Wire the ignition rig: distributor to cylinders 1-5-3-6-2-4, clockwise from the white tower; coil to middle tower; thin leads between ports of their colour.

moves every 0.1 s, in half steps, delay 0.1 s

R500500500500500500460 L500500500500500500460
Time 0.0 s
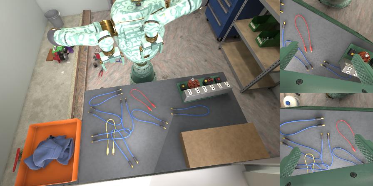C563 R447676390500600500593500537110e376628406 L505668402500600500593500536110e568609439

R508498491495498495460 L502496488493502503460
R517498474488496490460e497520491 L507492469483506505460
R528494456480492484460e496528487 L514486446470512509461
R539490438472488477463e495526491 L517478424461516512500
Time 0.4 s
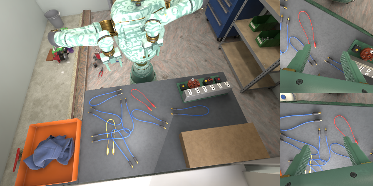C563 R449676386505600493592498540054e376629405 L506667397497600491594506533046e569610439

R546482425464486473500 L523466415454520510500
R547472419458482472500 L526456409446524509500
R545462418454480474500 L530446412442526504500
R540454420451478475500 L530438418441526500500
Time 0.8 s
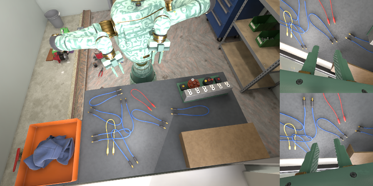C563 R459671369527591469585493552031e375634403 L511659378485589458597522511031e579616439

R537448425449478479500 L531432428442526496500
R534442431446478483500 L531428436442526494500
R531436438446476486500 L532426447443526490500
R528432446445476488500 L532424455444526486500
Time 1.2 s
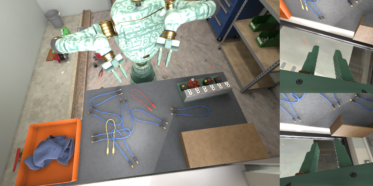C563 R468660353546569445574504567031e374639403 L517644362475565428597517483031e589624441

R522430453445476490500 L530422465444524482500
R519428461444476494500 L529422475445524478500
R517428471443478498500e493506507 L527424486446522474500
R516428478443478500500 L527426495448520473500
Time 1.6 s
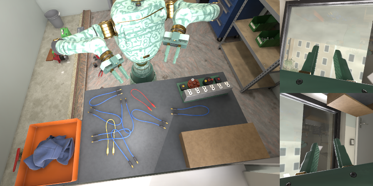C563 R473645343560541431562530572031e373642403 L524627355467535412592492462031e596631443

R515430486443478502500 L526430502448520471500
R512434492444480505500 L521434508449520469500
R511438498444482507500 L518440515449518467500
R511442506444482509500 L519446521451516465500
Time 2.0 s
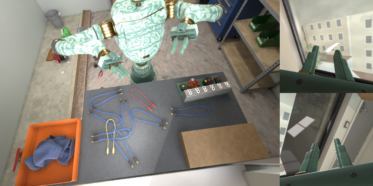C563 R476630341571513430550561562031e372644404 L529612356459508409580456460031e602637448

R510448514443482512500 L517452529454516464500
R509452518443482512500 L515460533454514462500e526500537
R506458521443482512500 L512468535454514460500e525494541
R506466525445484515500 L512474539454512460500e523486545
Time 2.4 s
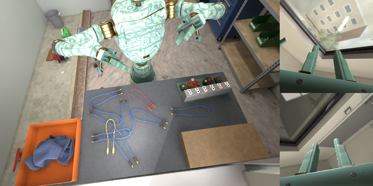C563 R478618344581489442535588531031e370646405 L533601363446487417555420477031e609638457

R507474530444486519500 L509482542455512458500e519472552
R508480534444486519500 L507490544457512454500
R506488534446486519500 L509496542459508454500
R504496535446486521500 L513502545459506454500
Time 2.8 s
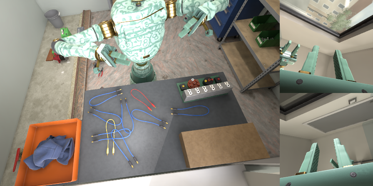C563 R480614351588480458520598494031e369645408 L535599372435481426524403504031e612626471

R504502535445486523500 L511514544462508453500
R504510535447488523500e496486511 L511524542464508451500
R505522531449488526500e495504505 L514532539464506449500
R501530529449488528500e495510503 L514538537466506448500
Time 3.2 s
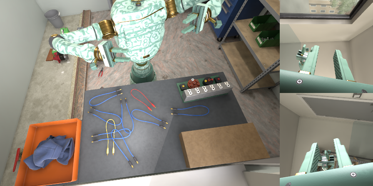C563 R480615358594481473507591460031e368641410 L538603381426485434494405529031e611619480

R497536528448486530500e496514501 L516544535469506446500
R496542526448486530500e496518499 L520548534471506446500e509506530
R492550521450488532500e496516501 L527554531471506446500e516522527
R489554516449488534500e495514503 L534562528473506445500e516526527
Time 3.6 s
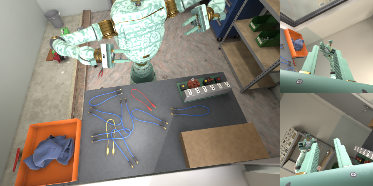C563 R479624363599495487495569428031e367644411 L542613388420500439460424552031e613619488

R486558512451486534500 L538566527476504441500e515528529
R480564509453486535500 L542570526478504441500e515530529
R473570505455486537500 L550572525482504440500e515532529
R468574498457486539500 L557574524484504440500e515534531
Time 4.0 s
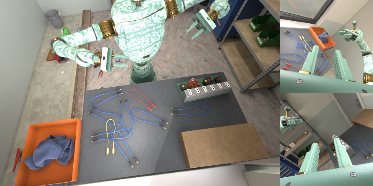C563 R475638366598517495489535407031e366647412 L551629394423523440436459565031e616626494

R466568494461488538500 L559570522487504445500e512532526
R469558493470490533500 L553560519490502452500e508526522
R473542493479492527500 L544544514494500462500e505520515
R478530496484494520500 L533530510497500473500e504516511
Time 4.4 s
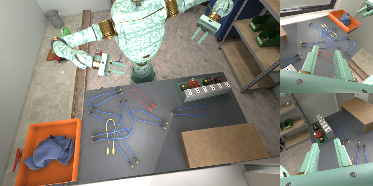C563 R468652364591541495492506401031e365648413 L564643399436544438428492569031e619633500

R486520498490498510500 L519518507499500484500e501506506
R496506499497500504500
hold
R500498500
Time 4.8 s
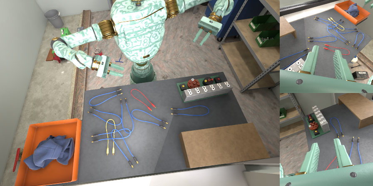C563 R466655364588547494493500400031e365649413 L567646400440550437428500569031e620635502

hold
B500502494
B499507480
B499514463
B499519449
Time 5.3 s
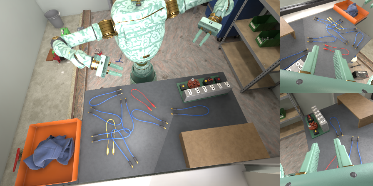C563 R464655364588547492491500400031e364648417 L566646398439550439429500571031e621635499

B498522442
L502500500 B498521442
R500500502 B499518449
B499513463
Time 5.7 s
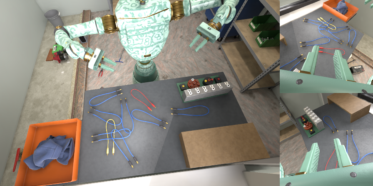C563 R452655373585547477474500403031e362648442 L559646389429550450442500582031e630635480

B499507481
hold
hold
hold
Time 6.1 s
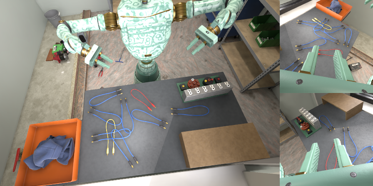C563 R448655378583547471467500405031e363649452 L555646386426550455448500586031e632635471

hold
hold
R500502500 L500502500
R500512500e499522496 L500512500e504532489
